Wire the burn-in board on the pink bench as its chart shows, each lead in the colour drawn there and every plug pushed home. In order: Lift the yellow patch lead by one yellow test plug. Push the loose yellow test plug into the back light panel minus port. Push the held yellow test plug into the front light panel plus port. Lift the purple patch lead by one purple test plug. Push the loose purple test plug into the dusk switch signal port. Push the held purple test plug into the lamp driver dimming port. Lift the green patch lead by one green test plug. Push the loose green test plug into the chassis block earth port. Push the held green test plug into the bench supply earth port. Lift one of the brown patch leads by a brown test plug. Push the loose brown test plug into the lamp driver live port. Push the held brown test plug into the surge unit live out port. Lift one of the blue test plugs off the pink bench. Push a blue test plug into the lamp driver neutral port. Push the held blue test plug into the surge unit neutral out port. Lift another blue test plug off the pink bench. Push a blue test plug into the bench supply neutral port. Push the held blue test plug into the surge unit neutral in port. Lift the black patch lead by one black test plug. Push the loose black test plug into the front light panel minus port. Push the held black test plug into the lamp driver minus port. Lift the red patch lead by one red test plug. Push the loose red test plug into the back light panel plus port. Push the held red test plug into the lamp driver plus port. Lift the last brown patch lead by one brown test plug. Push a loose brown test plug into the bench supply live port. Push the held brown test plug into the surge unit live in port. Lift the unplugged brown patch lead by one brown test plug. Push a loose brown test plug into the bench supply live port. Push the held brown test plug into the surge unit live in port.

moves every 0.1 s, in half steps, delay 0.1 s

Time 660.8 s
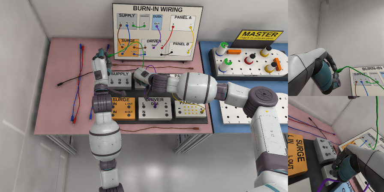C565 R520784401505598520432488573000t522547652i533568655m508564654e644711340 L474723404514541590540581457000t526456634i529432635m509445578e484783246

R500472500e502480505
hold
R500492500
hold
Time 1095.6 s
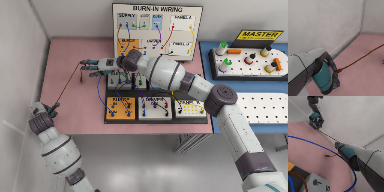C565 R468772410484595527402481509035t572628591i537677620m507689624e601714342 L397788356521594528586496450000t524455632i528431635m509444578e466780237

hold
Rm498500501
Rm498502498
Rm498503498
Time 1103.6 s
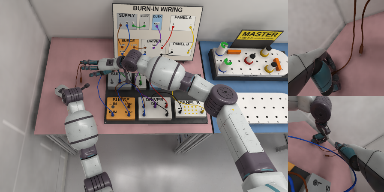C565 R468772410484595527402481509035t572628591i537677620m506690625e601714342 L413801380500600500582500443009t524463633i526421635m509446593e469773257

hold
Li500500501
Rm501499501
Rm501499500
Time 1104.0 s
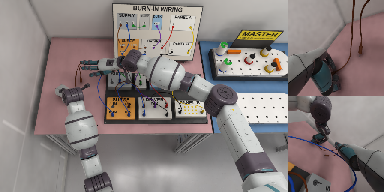C565 R468772410484595527402481509035t572628591i537677620m506690626e601714342 L413801380500600500582500443009t524463633i526421635m509446593e469773257

Li500499501
Rm500501498
hold
hold
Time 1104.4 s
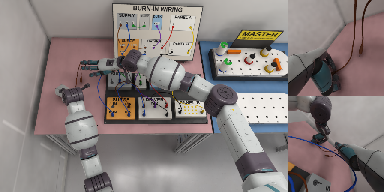C565 R468772409484595527402481509035t572628591i537677620m507689626e601714342 L413801380500600500582501443009t524463633i526421635m509446593e469773257

L500504500
L500506500t500499500i500501500
Lt499496500i500505500
L500506500t500496500
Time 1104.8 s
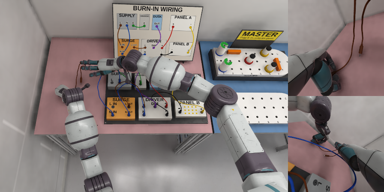C565 R468772409484595527402481509035t572628591i537677620m507690625e601714342 L413801380500600500582501443008t524462633i526421635m509446593e469773257

L500506500t500496500
Li500504501
Rm499500500 Lt500498500
Lt500497500i500504501
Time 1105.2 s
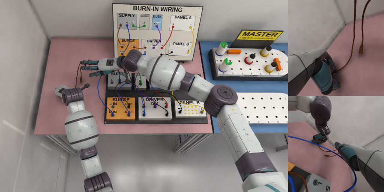C565 R468772410484595527402481509035t572628591i537677620m507690625e601714342 L413801380500600500582501443001t524458633i527426635m509446593e469773257

Lt500497500i501504501
Rm500500501 Lt500496500i501504501
Lt500496500i500504501
Lt500499499i500502499
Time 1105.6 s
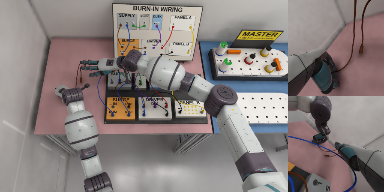C565 R468772409484595527402481509035t572628591i537677620m506690625e601714342 L413801380500600501582501443000t524454633i528431635m509446593e469773257

Lt501494496i501506496m500500497
Lt502487493i503513493m500501496
Rm501500500 Lt502486493m500500496
Rm501500499 Lm500500496
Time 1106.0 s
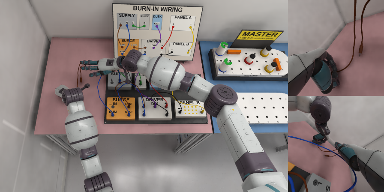C565 R468772410484595527402481509035t572628591i537677620m506690626e601714342 L413801380500600500582500443000t524452632i531434633m509447589e469773257

Lt501490495i497508496m500500496
Lt501493497i496505498m500500496
Rm500500499 Lt501495498i497503499m500500497
Lt503497500i500502500m500499499
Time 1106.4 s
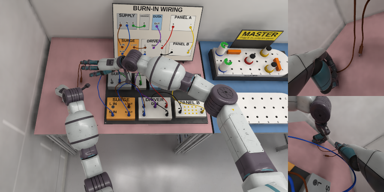C565 R468772410484595527402481509035t572628591i537677620m507689626e601713342 L414801380500600500582500443000t522452632i528434634m509446584e470773257

Lm500499501
Lm500500503
Rm500501500
Lm500500502
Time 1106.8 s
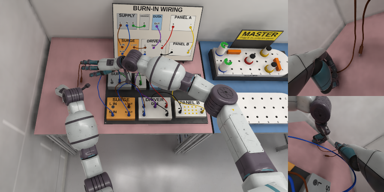C565 R468772410484595527402481509035t572628591i537677620m507689625e601714342 L414801380500600500582501442000t523453633i528434635m509446586e470773257

hold
Lm500500501
hold
hold
L498496499
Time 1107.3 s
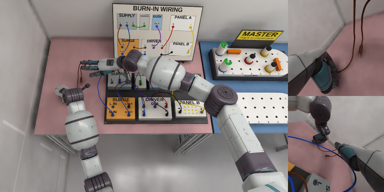C565 R468772410484595527402481509035t572628591i537677620m507690626e601714342 L414801380500600500582501442000t523453633i528434635m509446587e470773257

L496484499
Rm499500500 L493476495501500498500
L492472493503502497500
L487478484506502496500
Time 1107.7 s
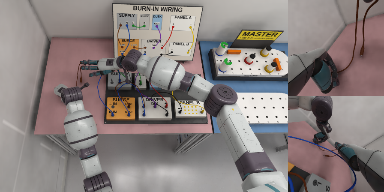C565 R468772410484595527402481509035t572628591i537677620m506690626e601714342 L413798379500600501582500442000t524452633i528433636m509446587e469773257

L482480479508500495500m500500499
L477486475509500493500
L476488474510500491500m500500498
Rm501500500 L474490473510502491500
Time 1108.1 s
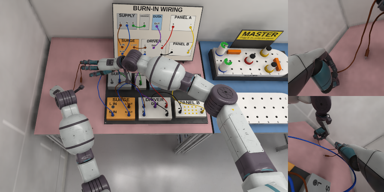C565 R468772410484595527402481509035t572628591i537677620m506690626e601714342 L409794375504600507581500442000t524452633i528433636m509446587e467774253

L476488474512502492500
L476490472512500492500
L476488474512500492500
L476490474509500493500
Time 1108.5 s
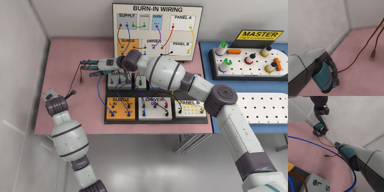C565 R468772410484595527402481509035t572628591i537677620m507690626e601714342 L405791370510598515581500441000t524452633i528433636m509446585e465776248

L476490474509502493500
L479490475509500493500
L482492479509500493500
L490496488
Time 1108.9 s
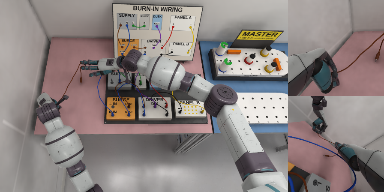C565 R468772410484595527402481509035t572628591i537677620m507690626e601714342 L400789366515597521581500441000t524452633i528433636m509446585e464777243

hold
Rm499500500
hold
hold
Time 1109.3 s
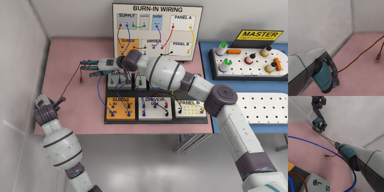C565 R468772410484595527402481509035t572628591i537677620m507690626e601713342 L399789365517596522581500441000t524452633i528433636m509446585e463777242

Rm499500500
hold
L499502497
L496504494
Rm499500499 L495506492
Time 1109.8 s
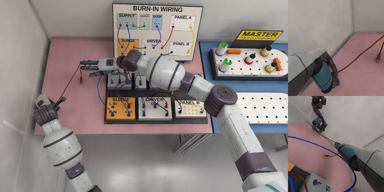C565 R468772410484595527402481509035t572628591i537677620m507689626e601713342 L399789364517596522581500441000t524452633i528433636m509446585e463777242

L493506491t501496498i501504498
Rm497501499 L493506491m500499498
L491506490t501495497i501505497
L492508488t500497498i500503498m500500499
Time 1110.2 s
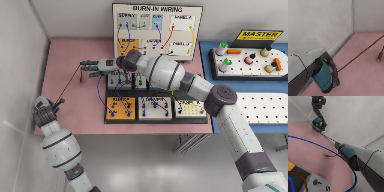C565 R468772409484595527402482508035t572628591i537677620m509690625e601713342 L398790363517596523580500441000t525452633i528433636m509445584e463778240

Rm495500500 L492508488m500500501
Rm493501499 L492508488m500500502
Rm492501499 L492508488m500500503
Rm491501499 L492508488t499496499
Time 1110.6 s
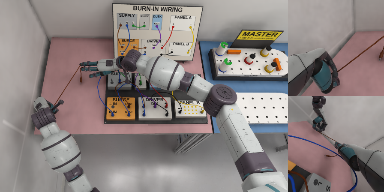C565 R468772409485595527402482507035t572628591i537677620m510690626e600713342 L397790361517596523581500441000t525452633i528433635m509445585e462778239

Rm490500499 L495508492m500500502
hold
Rm489501499
Rm488501499
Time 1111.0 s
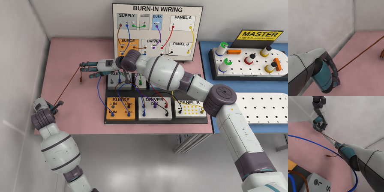C565 R468772409486595527402483507035t572628591i537677620m510689626e600713342 L396791361517596523581500441000t526452633i527433636m509445587e462778238

hold
Rm488500499 L496506494t499495498i501505498
L493506491i501506497m500500499
Rm488500499 L492508488t499494497
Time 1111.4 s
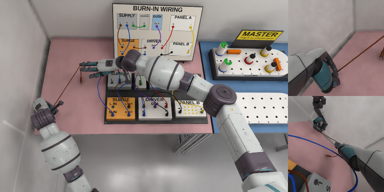C565 R468772409486595527402483506035t572628591i537677620m508690626e600713342 L396791361517596523580500441000t526452633i527432636m509445587e462778238

L490508486t499493497i501507496m500500498
L492510488
Rm487500499
Lt499492496i502509495m500500499
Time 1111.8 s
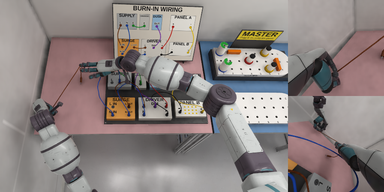C565 R468773408486595527401484505035t572628591i537677620m508690626e600713342 L396791360517596523580500441000t526452633i527432636m509445586e462779237

hold
Rm486500499 Lt499491496i502510495m500500498
L493506491
L492506488t499489495i502510494m500500498
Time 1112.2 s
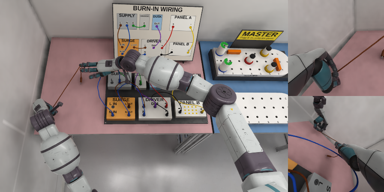C565 R468773408486595527401484505035t572628591i537677620m508690626e600713342 L396792360517596523580500441000t527452633i528433636m509445584e462779237

L490508488
Rm485500499 L490510486t499488494i501511493m500500499
L490510488
Li502513492m500500499
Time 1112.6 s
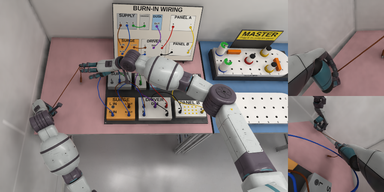C565 R467773408486595527401485505035t572628591i537677620m508690626e599713342 L395792359517596523580500441000t527452633i527432636m509445582e462779237

Rm484500499 Lt499487493m500499498
hold
Rm484499499
Rm483501496 Lt500486492i503515491m500500499
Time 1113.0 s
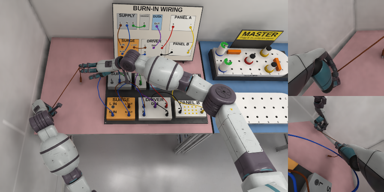C565 R467773408487595528401485504035t572628591i537677620m508690626e599713342 L395792359517596523580500441000t527452633i528432636m509444581e462779236

Rm483500497
Rm483499498
hold
hold
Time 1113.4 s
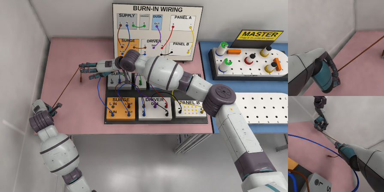C565 R467773408487595528401485504035t572628591i537677620m508689625e599713342 L395792359517596523580500441000t527452633i527433636m509444580e462779236

Rm482499499
Rm482499500
hold
hold
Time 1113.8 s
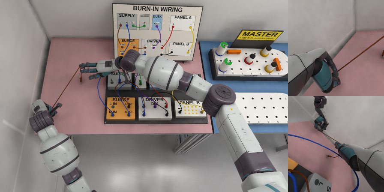C565 R467773408487595528401485504035t572628591i537677620m507689625e599713342 L395792359517596523580500441000t527452633i527433636m509444580e462779236

hold
hold
Rm482500499
hold
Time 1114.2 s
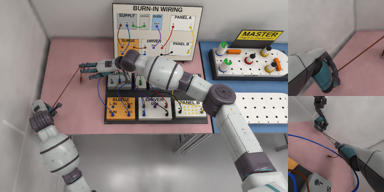C565 R467773408487595528401485504035t572628591i537677620m507689626e599713342 L395792359517596523580500441000t527452633i527433636m509444580e462779236

hold
Rm482499498
Rm482499498
hold
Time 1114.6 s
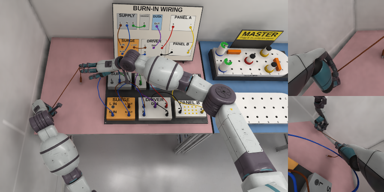C565 R467773408487595528401485504035t572628591i537677620m506689626e599713342 L395792359517596523580500441000t527452633i527433636m509444580e462779236

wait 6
Rm483499499
hold
hold
hold
Rm483499499
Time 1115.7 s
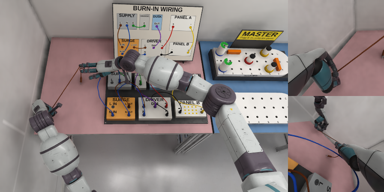C565 R467773408487595528401485504035t572628591i537677620m506690625e599713342 L395792359517596523580500441000t527452633i527433636m509444580e462779236

hold
hold
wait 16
L499504497
L506502507
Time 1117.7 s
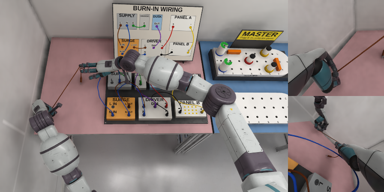C565 R467773408487595528401485504035t572628591i537677620m506689626e599713342 L395792359517596523580500441000t527452633i528433636m509444580e462779236

L510498512
Rm486500499 L512496515
Rm489500499 L513496516
Rm492500500 L515496516
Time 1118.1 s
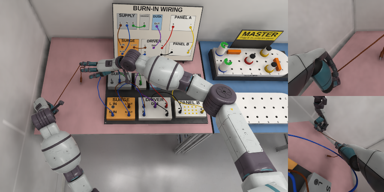C565 R468772409486595527401484505035t572628591i537677620m500690625e600713342 L397791361517596523581500441000t527452633i527433636m509444580e463778239

Rm495500500 L513496516
Rm498500499 L512494515
R500498504500504504500m500502497 L507496511t500488493i503513492m500500499
R500498504503502503500m502501499 L504496506t500487493
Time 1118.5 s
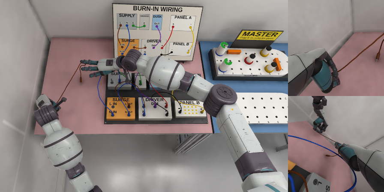C565 R468772409485595527402482508035t572628591i537677620m496689626e601713342 L400789365517596522581500441000t526452633i527433636m509444580e464778242

R502496507508498501500m504500500 L500496500t500491496i502510495
R503492510511496498500m505499501 L500494500t500494497i502507496m500500499
R501490513517494495500m505500500 L500492500t500493497
R503488516521492495500m504500500 L500490500i501508496
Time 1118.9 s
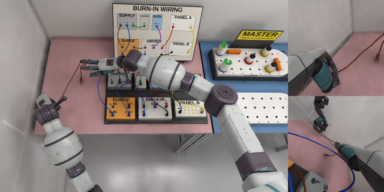C565 R468771411485594532402482506035t572628591i537677620m501689626e601713342 L400789365517596522581500441000t525452633i528433636m509444579e464777242

R503484520527488495500m503500500 L500490500
R504480523531488492500m503500500 L500490500
R502478522533486491500 L502486501
R500476523536484490500 L501486498
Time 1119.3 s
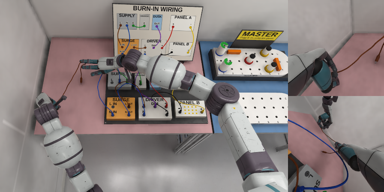C565 R469768416486587547401486496035t572628591i537677620m506689626e602710343 L400787366517596522581500441000t524452633i527433637m509444578e463777243

R501472526540484491500 L500484500
R500466528542484490500e508474507 L500484500
R499464525542482490500 L500482500
R497460525545480489500 L500482500
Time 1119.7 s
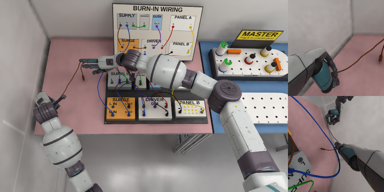C565 R469761422485573567402496482035t572628591i537677620m507690625e603706344 L400783365517596522581500441000t524452633i527433637m509444578e463776244

R496460522545482489500m499500500 L500482500
R496460522545482489500 L500482500
R495456519542482490500 L500482500
R494456517542482490500 L499482502
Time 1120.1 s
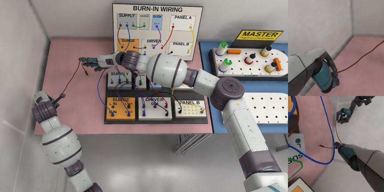C565 R468752427480550584405512470035t572628591i537677620m507690625e605702345 L401780365517596522581500441000t524452633i527433637m509444578e462776244

R493458512540482491500 L500484500
R491462512538484490500m499500501 L500486500e489496500
R492462510535486492500 L500486500
R492466505533486493500 L500486500
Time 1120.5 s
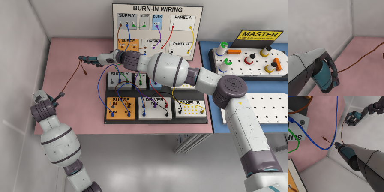C565 R467742431471527592411528464035t572628591i537677620m506690625e606700346 L401777365517596522581500441000t524452633i527433637m509444578e461775245

R494468504530488494500 L500488500
R494470504525490495500 L500490500
R495478502519492494500m500500499 L500492500
R496480500517492495500
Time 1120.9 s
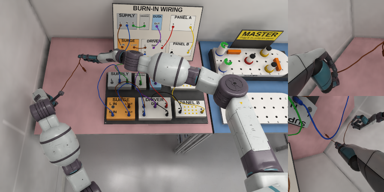C565 R465735432464509593416540464035t572628591i537677620m506690626e607699346 L401774365517596522581500441000t524452633i527433637m509444578e460774246

R496488500511494498500m500500498 L498496499
R498496499507498498500 L500498500
hold
hold
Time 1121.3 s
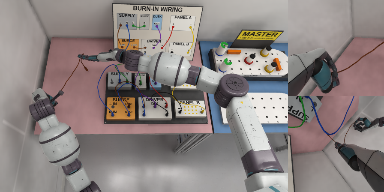C565 R464732432461502592418545464035t572628591i537677620m506690625e607698347 L400773365517596522581500441000t524452633i527433637m509444578e460774246

Rm500500501
hold
Rm501499501
Rm501499501
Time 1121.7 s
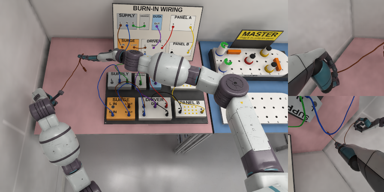C565 R464732432461502592418545464035t572628591i537677620m506690625e607699346 L401773365517596522581500441000t524452633i527433637m509444578e460774246

L497502497
Rm500500501 L496504494
L493504491
L493504491
